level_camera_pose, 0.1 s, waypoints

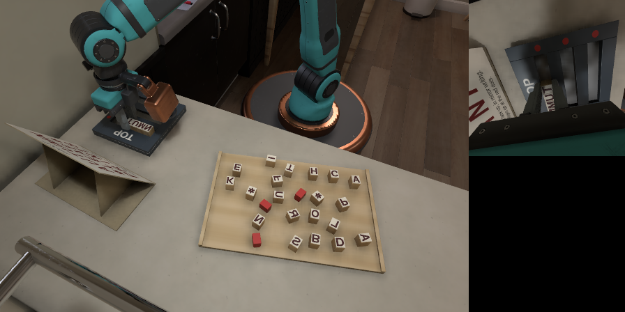R -258 545 533, 0 100 0, 41 0 91, 21. Camera 1363, 1 79 61, 100 -2 0
R436636383500600500541500591021

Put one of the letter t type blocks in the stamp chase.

R436636383500600500542500591000
